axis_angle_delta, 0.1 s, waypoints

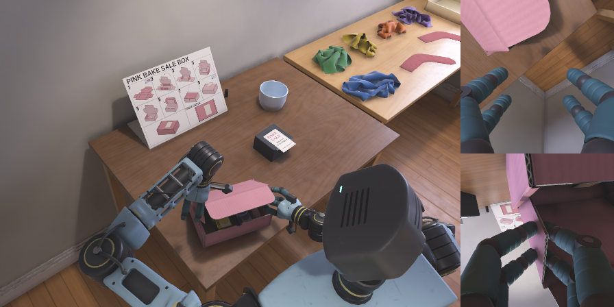R 503 -116 132, 90 32 -30, -29 95 13, 0, tips 19 -6 130, 19 8 131, -19 8 131, -19 -6 130. L 475 151 241, 12 12 -99, -90 44 -6, 64, tips 18 40 131, 19 -40 131, -19 -40 131, -19 40 131. Base. Camera -85 322 1093, 61 -30 -73, -37 -93 7

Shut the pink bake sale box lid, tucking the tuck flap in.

right position: 0.1 0.0 -0.1; rotation: 0.80 0.08 0.59 0.3; thumb: 0.0 0.7 -0.3; index: 0.1 -1.5 -0.8; middle: 0.1 -1.3 -0.6; ring: 0.1 0.9 -0.3
left position: 1.4 -10.0 0.5; rotation: -0.16 0.55 0.82 27.5; gripper: 6.5; index: 0.0 0.1 0.1; middle: 0.0 0.0 0.1; ring: 0.0 0.0 0.0
base: 0.0 0.0 0.0
